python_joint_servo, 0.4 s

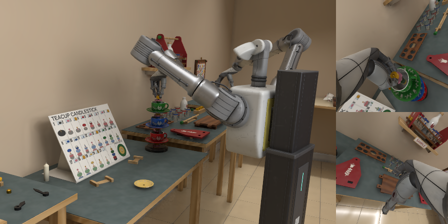R joints 7 145 -31 107 -22 29 156, 502 -487 331, 0 0 -100, 100 0 0, 104, tips 9 -10 133, 25 112 135, 7 113 135, -11 113 131. L joints 116 44 -93 108 79 -62 80, 649 -34 311, 0 0 -100, -96 26 0, 18, tips 15 -30 134, 26 -63 135, 7 -65 135, -11 -47 60. Torso joints 558. Base. Camera -585 1363 570, 63 -76 -19, -76 -65 5
right.servo_j([0.124, 2.524, -0.547, 1.874, -0.377, 0.508, 2.717])
right.gripper.move(0.104)
right.move_thumb(0.009, -0.010, 0.133)
right.move_index(0.025, 0.112, 0.135)
right.move_middle(0.007, 0.113, 0.135)
right.move_ring(-0.011, 0.113, 0.131)
left.servo_j([2.018, 0.776, -1.627, 1.891, 1.374, -1.090, 1.393])
left.gripper.move(0.018)
left.move_thumb(0.015, -0.030, 0.134)
left.move_index(0.026, -0.063, 0.135)
left.move_middle(0.007, -0.065, 0.135)
left.move_ring(-0.011, -0.047, 0.060)
torso.move(0.558)
base.move(0.000, 0.000, 0.000)

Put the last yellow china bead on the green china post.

left.servo_j([2.008, 0.774, -1.631, 1.897, 1.358, -1.086, 1.402])
left.gripper.move(0.003)
left.move_thumb(0.012, -0.048, 0.129)
left.move_index(0.025, -0.057, 0.133)
left.move_middle(0.006, -0.054, 0.130)
left.move_ring(-0.011, -0.046, 0.060)
